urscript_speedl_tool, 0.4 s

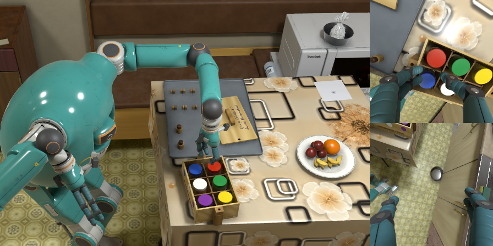R -227 1158 859, 37 92 -14, 36 -28 -89, 126, tips 0 -75 146, 12 74 147, -12 74 147. L 132 1363 1232, 1 100 -1, 52 -2 -85, 33, tips 0 25 145, 12 -25 147, -12 -25 147. Base. Camera 2241, 2 70 72, 100 -3 0

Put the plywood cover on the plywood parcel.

speedl(in_tool([0.000, 0.000, 0.000, 0.00, 0.00, 0.00]), a=5) # right
rq_move(0) # right
set_thumb([0.000, 0.000, 0.000]) # right
set_index([0.000, 0.000, 0.000]) # right
set_middle([0.000, 0.000, 0.000]) # right
speedl(in_tool([0.180, -0.143, -0.001, 0.00, 0.00, -0.74]), a=5) # left
rq_move(196) # left
set_thumb([0.000, 0.002, 0.000]) # left
set_index([0.000, -0.001, 0.000]) # left
set_middle([0.000, 0.005, -0.001]) # left
set_base([0.000, 0.000, 0.000])
